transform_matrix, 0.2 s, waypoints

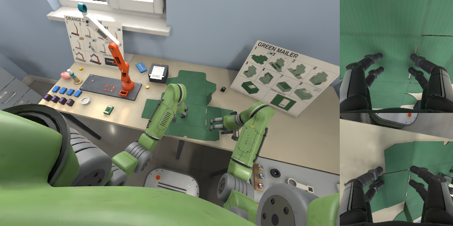R 439 -175 30, 7 37 -93, -12 93 36, 59, tips 19 -37 147, 18 38 147, -18 38 147, -18 -38 147. L 483 69 20, 18 -2 -98, -8 100 -3, 59, tips 18 38 146, 18 -38 146, -18 -38 147, -18 38 147. Base. Camera 93 16 712, 48 12 -87, 24 -97 0
right matrix: -0.991 -0.119 0.066 0.439 -0.087 0.926 0.368 -0.175 -0.105 0.359 -0.928 0.030; gripper: 0.059; thumb: 0.019 -0.037 0.147; index: 0.018 0.038 0.147; middle: -0.018 0.038 0.147; ring: -0.018 -0.038 0.147
left matrix: -0.981 -0.078 0.178 0.483 -0.083 0.996 -0.017 0.069 -0.176 -0.032 -0.984 0.020; gripper: 0.059; thumb: 0.018 0.038 0.146; index: 0.018 -0.038 0.146; middle: -0.018 -0.038 0.147; ring: -0.018 0.038 0.147
base: 0.000 0.000 0.000

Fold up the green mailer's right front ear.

right matrix: -0.991 -0.118 0.065 0.437 -0.086 0.925 0.369 -0.167 -0.104 0.360 -0.927 0.024; gripper: 0.061; thumb: 0.019 -0.038 0.147
left matrix: -0.982 -0.077 0.172 0.481 -0.076 0.997 0.015 0.072 -0.173 0.002 -0.985 0.006; gripper: 0.071; thumb: 0.018 0.040 0.147; index: 0.018 -0.047 0.149
base: 0.000 0.000 0.001
